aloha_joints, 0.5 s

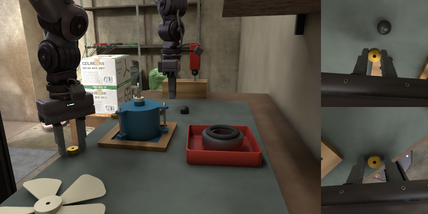R joints 78 24 -133 102 -44 -20 -161, 333 -122 879, 1 0 -100, -58 -81 0, 37. L joints 76 36 -112 76 -58 -4 134, 505 231 923, 0 0 -100, 5 -100 0, 22. Torso joints 930. Base. Camera 656 -604 1131, -22 93 -29, 98 22 -3
[1.324, 0.623, -1.956, 1.320, -1.007, -0.075, 2.336, 0.20, 1.365, 0.420, -2.325, 1.772, -0.766, -0.344, -2.809, 0.33, 0.930, 0.000, 0.000, 0.000]

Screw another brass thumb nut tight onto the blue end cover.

[1.364, 0.387, -1.857, 1.294, -1.164, -0.092, 2.586, 0.00, 1.358, 0.419, -2.328, 1.764, -0.759, -0.347, -2.813, 0.00, 0.932, 0.000, 0.000, 0.000]
